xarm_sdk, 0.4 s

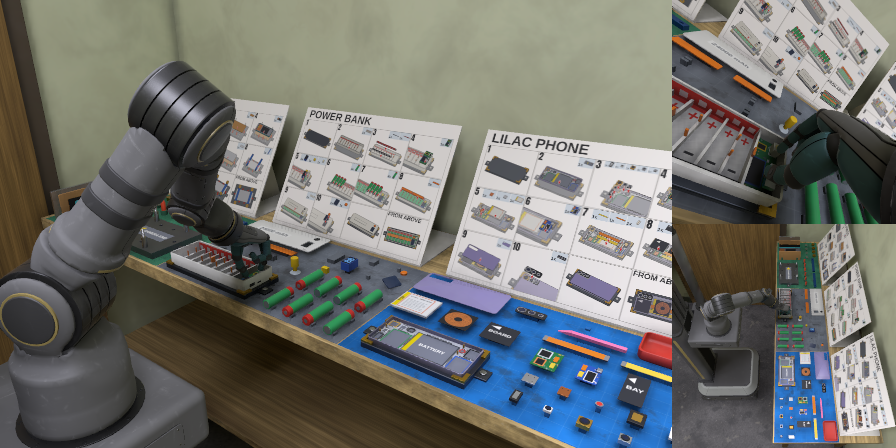R 453 94 40, 12 13 -98, 96 -25 9, 11, tips 12 23 105, 13 56 105, 5 37 62. Base. Camera -184 -594 494, 74 57 -37, 60 -80 -2
arm.set_servo_cartesian([453.2, 93.6, 39.5, 174.9, -8.9, 76.1])
arm.set_gripper_position(113)
arm.move_thumb(12.5, 22.8, 104.6)
arm.move_index(12.5, 55.7, 105.1)
arm.move_middle(5.1, 36.7, 62.4)
base.move(0.0, 0.0, 0.0)

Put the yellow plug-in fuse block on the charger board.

arm.set_servo_cartesian([457.9, 92.0, 55.9, 175.0, -9.0, 76.1])
arm.set_gripper_position(112)
arm.move_thumb(12.3, 22.9, 104.6)
arm.move_index(12.6, 55.9, 105.0)
arm.move_middle(5.1, 36.6, 62.5)
base.move(0.0, 0.1, 0.0)
